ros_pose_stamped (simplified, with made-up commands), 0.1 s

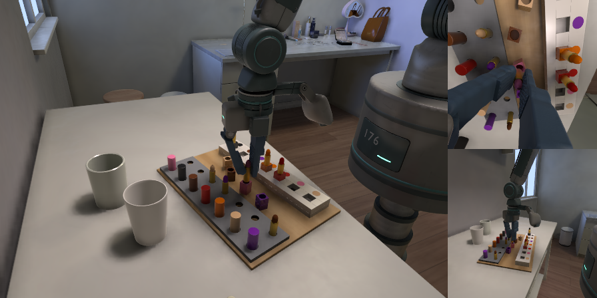R 524 10 71, -2 1 -100, -99 14 2, 12. Base. Camera 765 482 419, -31 -81 -50, -94 34 3
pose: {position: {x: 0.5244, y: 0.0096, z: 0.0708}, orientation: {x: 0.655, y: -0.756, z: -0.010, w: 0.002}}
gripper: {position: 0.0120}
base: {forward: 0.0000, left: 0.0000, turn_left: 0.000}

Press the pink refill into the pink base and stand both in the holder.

pose: {position: {x: 0.5233, y: 0.0052, z: 0.0707}, orientation: {x: 0.661, y: -0.750, z: -0.008, w: 0.005}}
gripper: {position: 0.0003}
base: {forward: 0.0001, left: 0.0000, turn_left: 0.000}
